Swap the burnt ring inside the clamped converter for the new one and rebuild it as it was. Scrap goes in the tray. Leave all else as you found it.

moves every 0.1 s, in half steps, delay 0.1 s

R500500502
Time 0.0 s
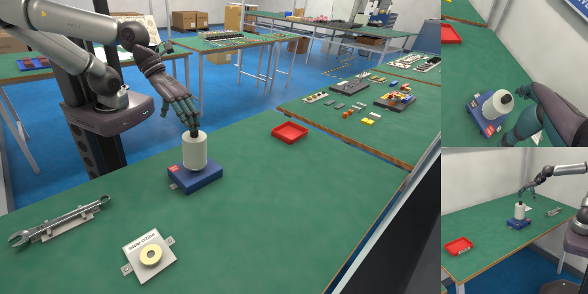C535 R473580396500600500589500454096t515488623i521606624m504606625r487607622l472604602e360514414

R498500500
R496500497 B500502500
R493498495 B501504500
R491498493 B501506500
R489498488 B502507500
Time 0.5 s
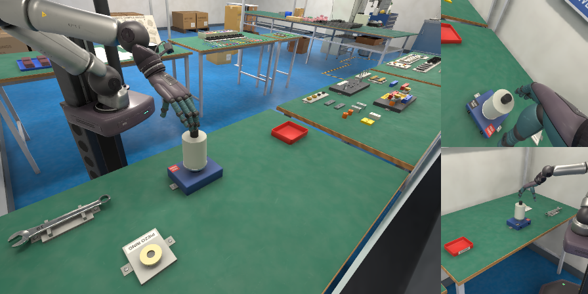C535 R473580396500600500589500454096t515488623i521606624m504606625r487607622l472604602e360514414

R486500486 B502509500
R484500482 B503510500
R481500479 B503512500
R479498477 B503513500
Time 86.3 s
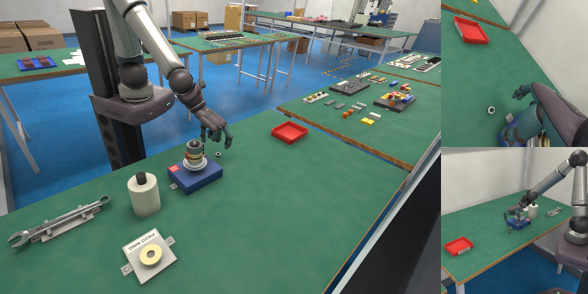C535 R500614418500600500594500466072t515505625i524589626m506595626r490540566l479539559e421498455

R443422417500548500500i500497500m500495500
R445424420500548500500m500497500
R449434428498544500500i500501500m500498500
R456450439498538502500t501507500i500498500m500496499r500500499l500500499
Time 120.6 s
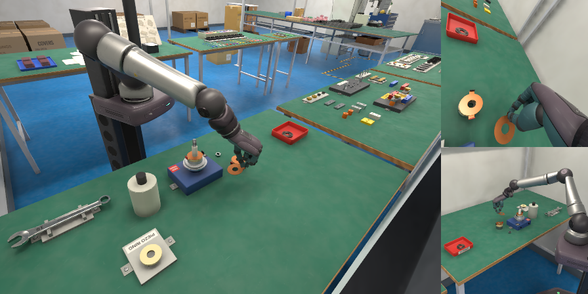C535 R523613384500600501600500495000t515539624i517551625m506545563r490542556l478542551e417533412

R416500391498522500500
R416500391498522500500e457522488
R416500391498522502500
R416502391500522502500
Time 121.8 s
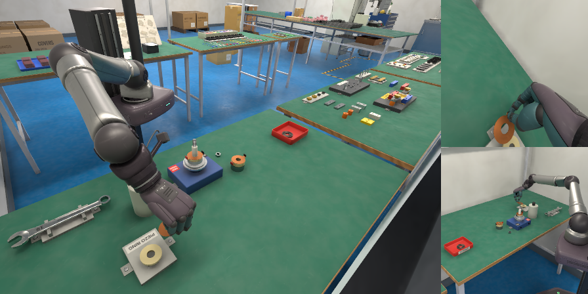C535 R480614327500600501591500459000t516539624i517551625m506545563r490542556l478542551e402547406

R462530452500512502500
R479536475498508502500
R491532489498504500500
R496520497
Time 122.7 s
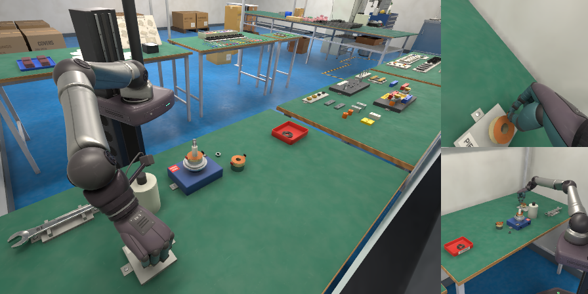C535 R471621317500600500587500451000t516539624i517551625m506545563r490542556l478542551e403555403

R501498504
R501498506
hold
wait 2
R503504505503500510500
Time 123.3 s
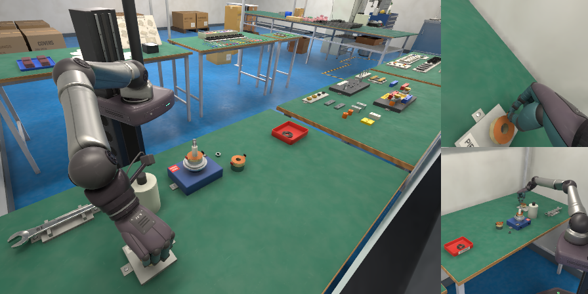C535 R472622317500600500587500451000t516539624i517551625m506545563r490542556l478542551e403555403

R507510507505500521500
R509512507505500525500
R507512507503500519500
R501510504
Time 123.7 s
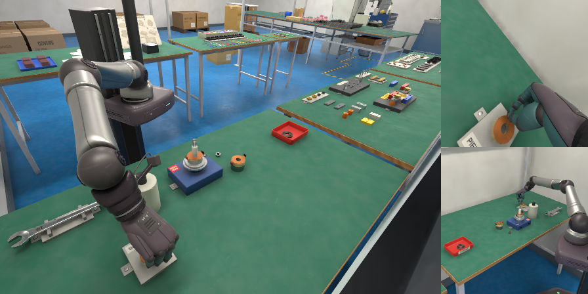C535 R472623318491600503587509451000t516539624i517551625m506545563r490542556l478542551e408554403

R499510504501500504500
hold
hold
hold
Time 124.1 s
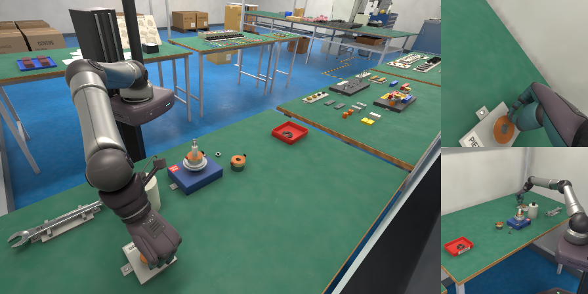C535 R472625318487599504586514451000t516539624i517551625m506545563r490542556l478542551e411555403

Rt502509497i501493497
R500498502t501503499i500498499
Rt500499500i500501500
Rt500496500i500503500
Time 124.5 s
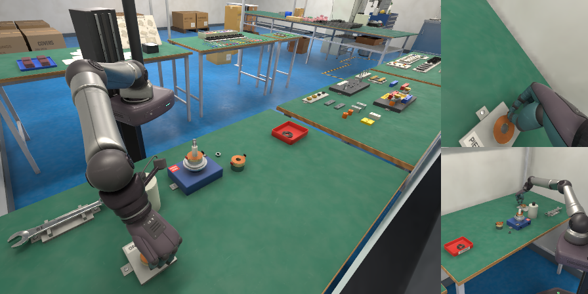C535 R472625318486599504586514451000t516539624i517552625m506545563r490542556l478542551e411555403

Rt500495500i500504500
Rt500493500i499509500m500498503r500500503l500499502
Rt500497500i499507500m500499504r500499504l501498505
Ri499504500m500500506r500500505l500499504
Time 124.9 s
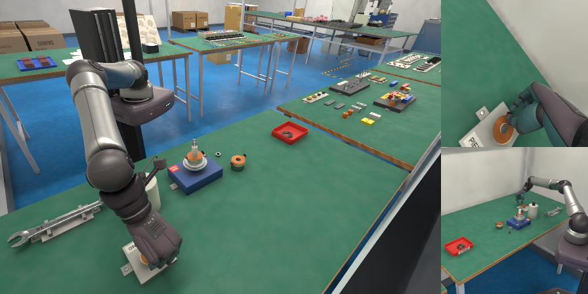C535 R472625318486599504586514451004t515532624i517558625m506544565r490542558l478541552e411555403

R500496502i499501500m500500504r500500504
R500484502m500498505r500500503l500500502
R500470502m500498504
R499456504r500500502
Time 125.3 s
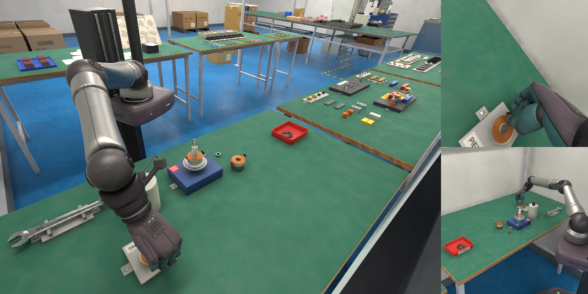C535 R473624318486599504586514451005t516532624i516561625m506543571r490542563l478540556e411555403

R497450504m500500502r500500502l501500502
R497458504m500501502
R500470502r500499501
R500484502m500501501r500499501l500499501
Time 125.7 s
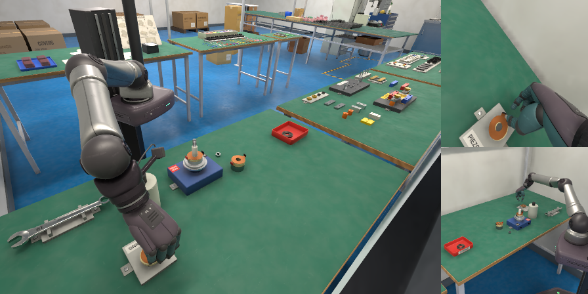C535 R472617318486599504586514452004t516532624i516561625m506543574r490542565l479540559e411552404

R500492502
Rr500499501
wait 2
Rt499499501i500502501m500500501
Rt499490503i500513503m499501512
Rt499474502i502528502m498512532
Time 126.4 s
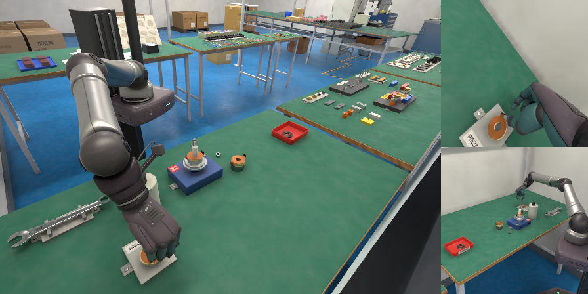C535 R472616318486599504586514451005t515532624i516561626m506543574r490540566l478539559e412551404

Rt500463500i505536499m497541547
Rt501466497i505532496m500554538
Ri506518496m502546518
Ri504507498m503529502
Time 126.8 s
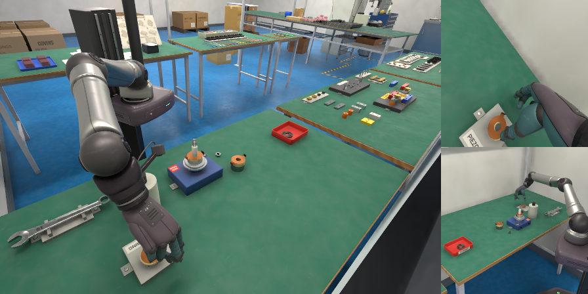C535 R472616318486599504586514451063t515502626i519594627m504566617r490540566l478539559e412551404

hold
Rm500506499
hold
R497498504498510500500t499514501i500489501m500489500
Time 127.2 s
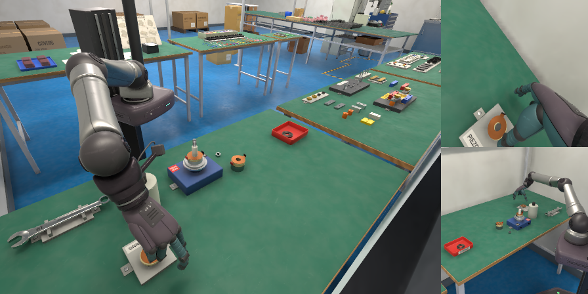C535 R472616318486599504586514451096t516488623i523605624m506606625r490540566l478539559e412551404

R493498505498528498500t499516501i500488501m500488500
R487498506496548497500t500514500i500488500m500488500
R485498508497560495500t500505500i500490500m500488500e487442524
R482500510497566495500t500505500i500496500m500495500
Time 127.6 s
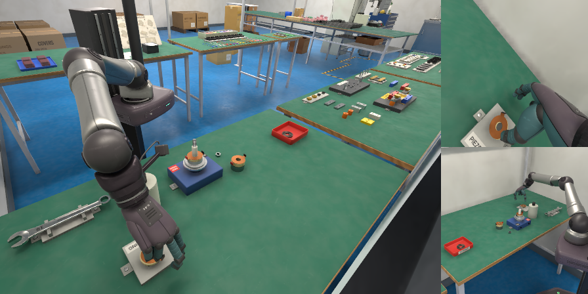C535 R472616318488599505579513440076t515503624i523593626m506595625r490540566l478539559e410547406

R482500510497568494500i500495500m500495500
R482500510497570495500t500504500i501500500m500499500
R484500510495570495500t500507500i500498500m500497500r500500498l501501499
R487500508494570497500t500501500m500499500r501500500l501500500
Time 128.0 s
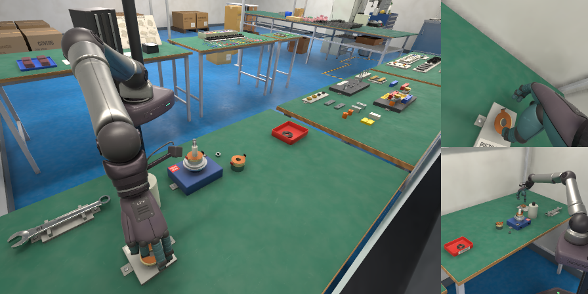C535 R469616320493600507550510414064t515508624i523587626m506588625r490540566l478539559e412536411

R485500508494570497500t500505500i500496500m500497500r500500499l501500499
R487500508494568497500t500497500i500499500m500499500r500500501l500500501
R487502506492568497500e569482526
R489504507492564499500
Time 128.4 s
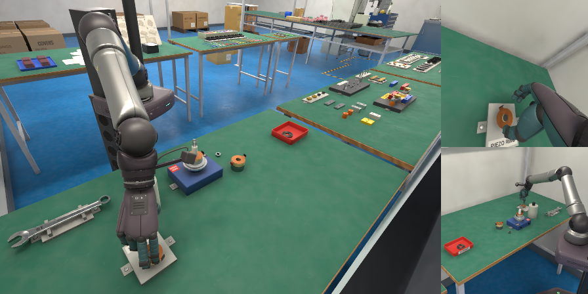C535 R467617321497600506511506401058t515512624i524584626m506585625r490540565l479539559e423528416

R489508507494560499500
R491514507494556499500
R493524505496556501500
R497526504496550501500
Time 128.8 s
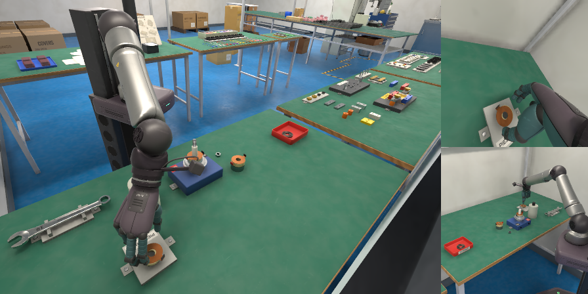C535 R465619321500600503475503403062t515509624i524585626m506585625r490540566l479539560e433528420

R499522504496540501500
R499514504498526500500
hold
R498502502500504500500
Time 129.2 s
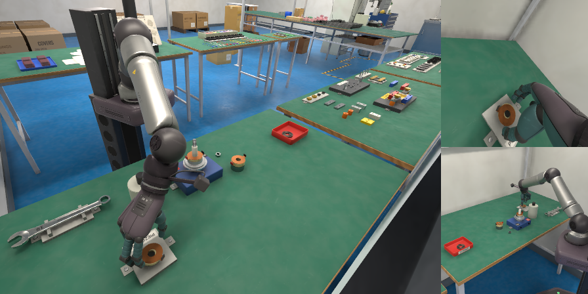C535 R465623322500600500452500412062t515509624i524585626m506585625r490540566l479539560e441532419

R498498502
hold
hold
R496510499
R494520499
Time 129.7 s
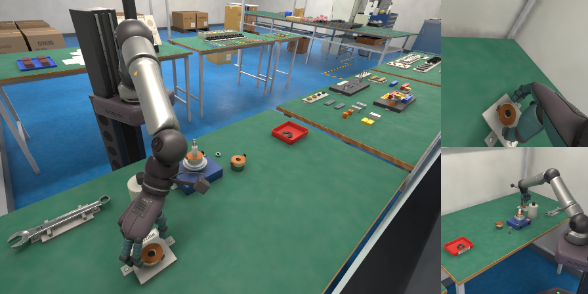C535 R465623322500600501450500413062t515509624i524585626m506585625r490540566l479539560e442532419

R494526499
R496524499
R498520502
R500514502
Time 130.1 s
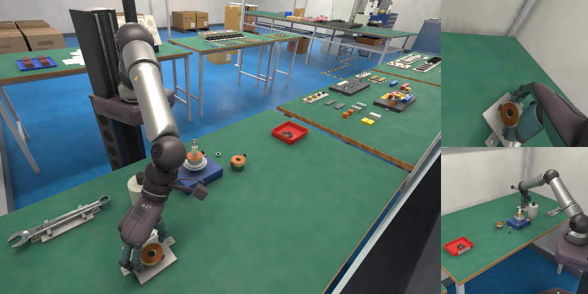C535 R464628321500600501450500413062t515509624i524585626m506585625r490540566l479539560e442534418

hold
hold
R500498502500502500500
hold
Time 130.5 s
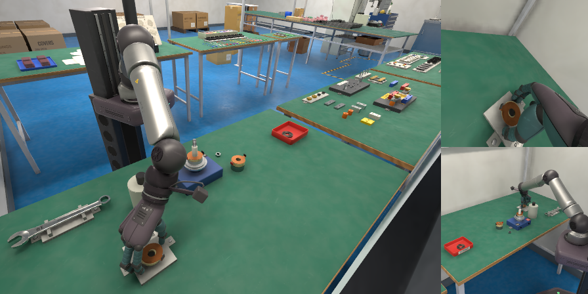C535 R464629321500600501450500413062t515509624i524585626m506585625r490540566l479539560e443535418

hold
hold
Rt500511500i500489500m500489500
Rt500504500i500498500m500498500
Rt500503500i500497500m500497500
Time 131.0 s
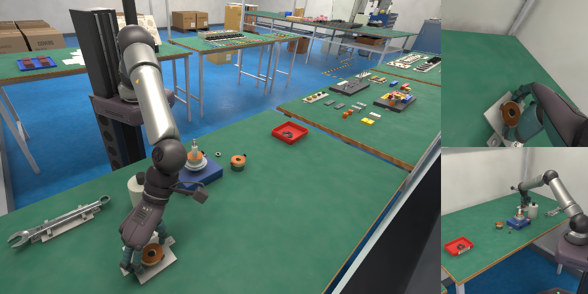C535 R464629321500600501450500414058t515510625i524583626m506583625r490540566l479539560e443535418

Rt500503500i500496500m500495500
Ri500495500m500495500
Rt500504500i500495500m500495500
Ri500498499m500499499
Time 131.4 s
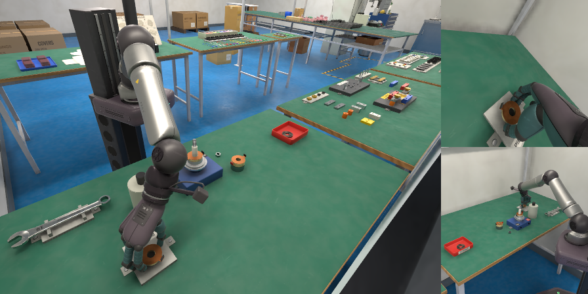C535 R464629321500600501450500414046t515516625i524577626m506577626r490540566l479539560e443535418

Rt501508499i500496499m500496499r500500498l500500498
Rt501515498i499493499m500494498r500500497l501500497
Rt501516497i499493499m500493498
R500492502t501516497i499491499m500491498r500500497l501501497
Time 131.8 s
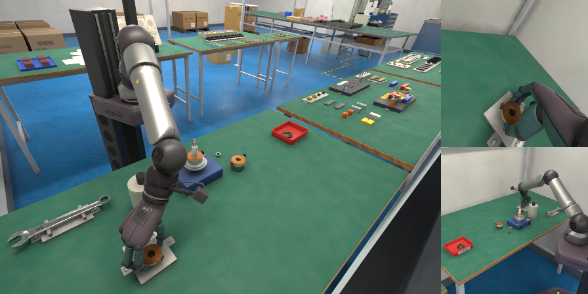C535 R464629321500600501450501414044t515517625i524576625m506576625r490540564l479539558e443535418

R500480502t501516497r500500497
R499464504498496500500l500500498
R501446506498492500500r500500497l500500498e482468512
R502434516500486500500
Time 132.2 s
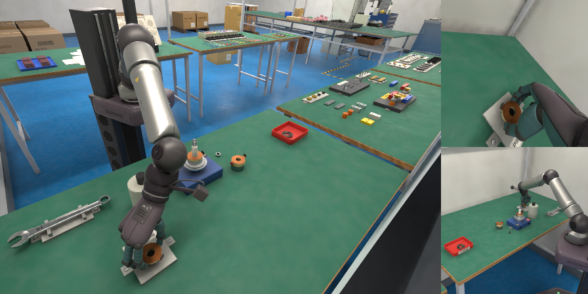C535 R464627321500600501450500413043t515518624i524575625m506575625r490540561l479540555e443534418

R506432529500480500500r500501497l500501498
R511436552500470500500
R519440577500460500500
R524444600500454500500m500492498r500501498l500501498
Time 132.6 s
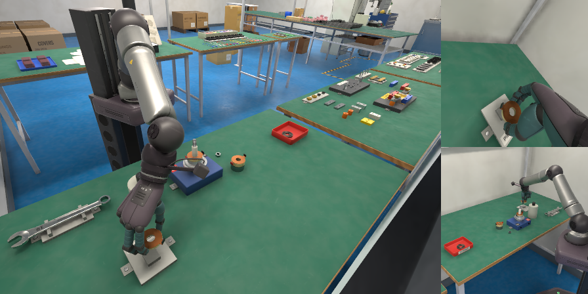C535 R465616325500600500460500408043t515517624i524575625m506575625r490541558l479541553e438525423

R528448615500450500500
R530450621500448500500e450422580
R530450621500446500500t500515497r499502499
R530450621500446500500
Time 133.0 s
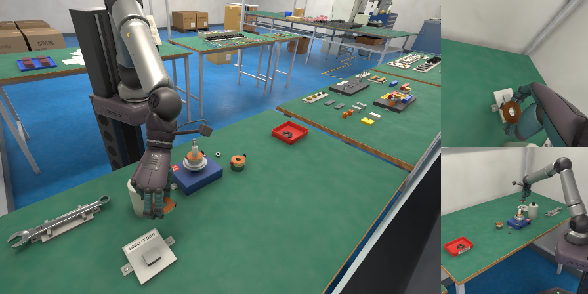C535 R470607343500600500487500401043t515517624i524575625m506575625r490542556l478542551e432510437

R530450621502446500500
R530452621502448500500
R530452621502448500500
R530452621500448500500
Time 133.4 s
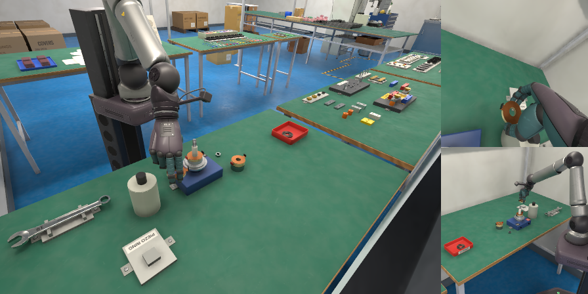C535 R475599364499600500519500402043t515517624i524575625m506575625r490543556l478542551e423500451

R530452619500448500500
R527456609500450500500
R523464594502456498500
R518482573502464498500
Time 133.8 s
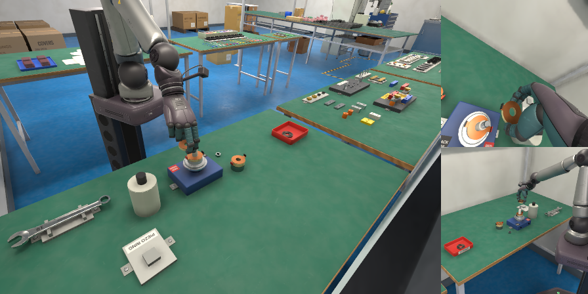C535 R481591384499600499548500412043t515517624i524575625m506575625r490543556l478542551e414494464

R513504550502472498500
R508518529502482500500
R504522515502488500500e490506482
R501516506e492504483
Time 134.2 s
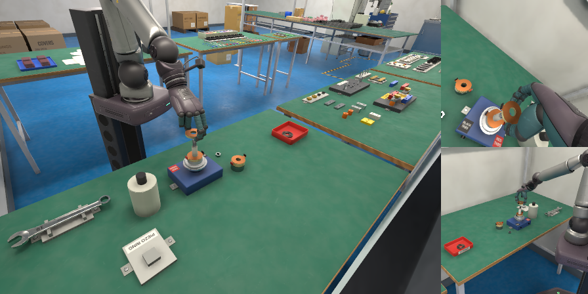C535 R483590394499600500563500423043t515517624i524575625m506575625r490543556l478542551e411493468

hold
R498502500t502516497
hold
hold
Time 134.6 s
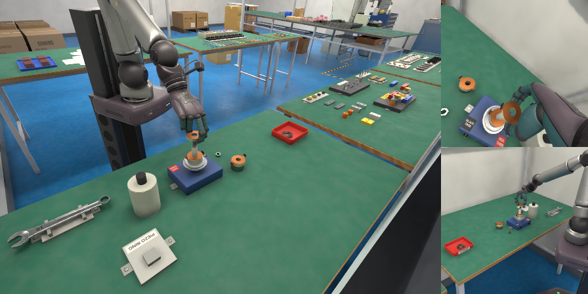C535 R484593395499600500565500424043t515517624i524575625m506575625r490543556l478542551e410494466

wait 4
R498500500
hold
hold
R498498500
hold
hold
R498504500501506496500
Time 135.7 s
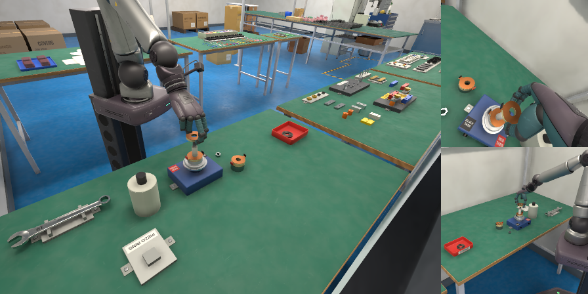C535 R484593394499600500565501424043t515517624i524575625m506575625r490543556l478542551e410494466

R498510500503510494500
R498522502503510496500
R500532502
R500534502
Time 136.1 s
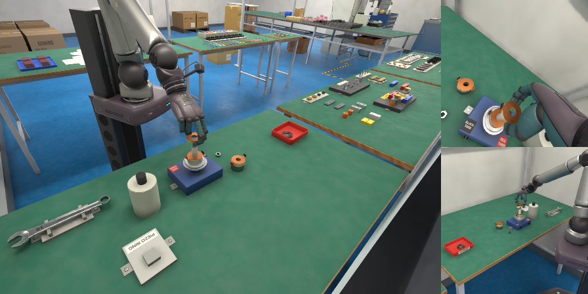C535 R484595394502600501562500422043t515517624i524575626m506575625r490543556l478542551e411494465

R500528500
R498520500
R498514500
R498512502
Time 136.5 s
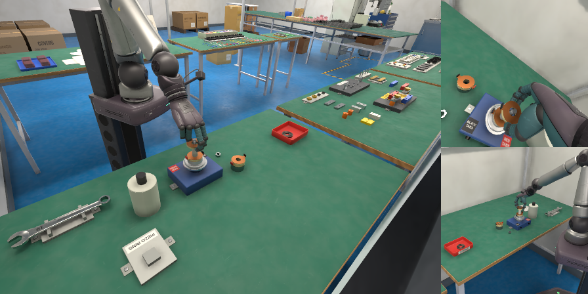C535 R484600394501600501561500421043t515517624i524575626m506575625r490543556l478542551e413495463

R498512502
R498514502
R498516502
R498522502
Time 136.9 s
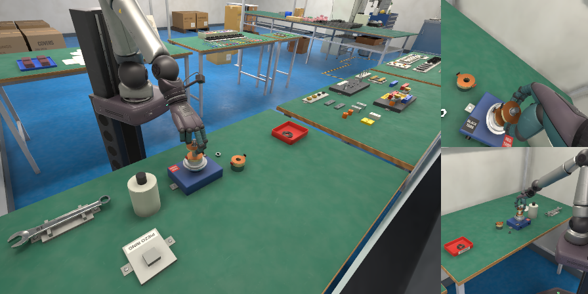C535 R484602394501600501561500421043t515517624i524575625m506575625r490543556l478542551e414495461

R498528502t500515498
R500530502
R498528500
R498520500i499492499m500493499
